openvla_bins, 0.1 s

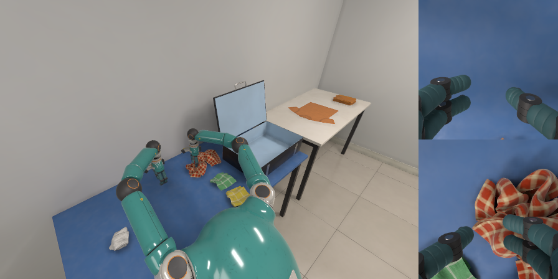R -94 161 1362, 3 83 56, -29 -53 80, 29, tips 0 -24 146, 12 23 146, -12 23 146. L -283 232 1160, 2 82 57, -64 -43 64, 35, tips 0 26 145, 12 -25 146, -12 -26 146. Base. Camera 1011, -1 -83 -56

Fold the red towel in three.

123 139 133 128 125 126 59 128 128 128 128 128 128 128 128 128 128 128 128 128 128 128 71 128 128 128 128 128 128 128 128 128 128 128 128
